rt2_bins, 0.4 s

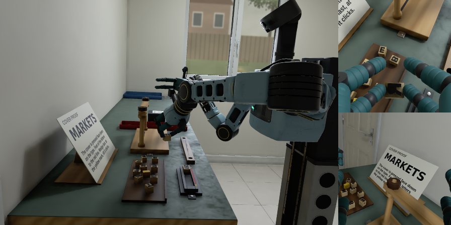R 453 -280 283, 67 74 -7, 74 -65 19, 112, tips 19 -66 131, 19 66 131, -19 66 131, -19 -66 131. L 465 49 166, 31 -64 -70, -90 -44 0, 19, tips 19 18 131, 19 -18 131, -19 -18 131, -19 18 131. Base. Camera 496 932 403, -4 -98 -19, -100 3 5

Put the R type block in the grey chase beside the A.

0 128 128 128 128 128 128 0 128 128 128 128 128 128 128 128 128 128 128 128 91 143 86 127 128 75 211 128 128 128 128 128 128 128 129 128 128 128 128 128 128 128
